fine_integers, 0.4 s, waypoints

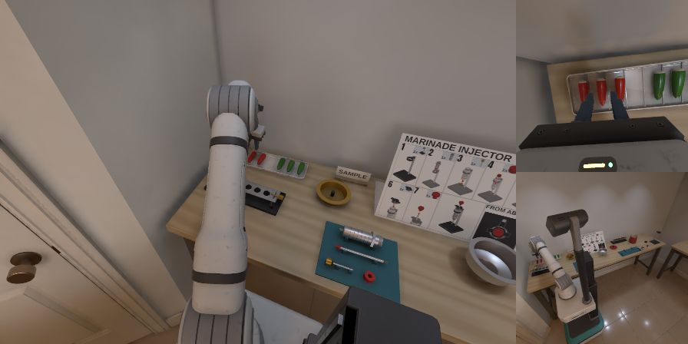R 297 -676 81, 4 -24 -97, -100 0 -4, 31. Base. Head -67 43. Camera -44 73 693, 28 -67 -68, -92 -39 0
29687,-67619,8120,21067,-21145,2924,3096,0,0,0,-11738,7513

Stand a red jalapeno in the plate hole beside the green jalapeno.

30178,-68713,5946,20655,-21583,2171,3096,9,0,0,-11731,7514
